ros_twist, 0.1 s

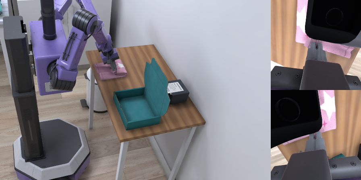R 403 -4 70, 35 -1 -94, 94 -1 35, 4. L 404 105 69, 35 -13 -93, -94 1 -35, 4. Base. Camera -65 -1279 1151, 33 66 -67, 93 -33 13

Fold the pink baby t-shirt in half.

right_twist: {linear: {x: -0.037, y: -0.002, z: -0.038}, angular: {x: -0.01, y: -0.04, z: 0.00}}
right_gripper: {position: 0.005}
left_twist: {linear: {x: -0.042, y: -0.001, z: -0.034}, angular: {x: -0.02, y: -0.06, z: 0.00}}
left_gripper: {position: 0.005}
cmd_vel: {linear: {x: 0.000, y: 0.000}, angular: {z: 0.00}}
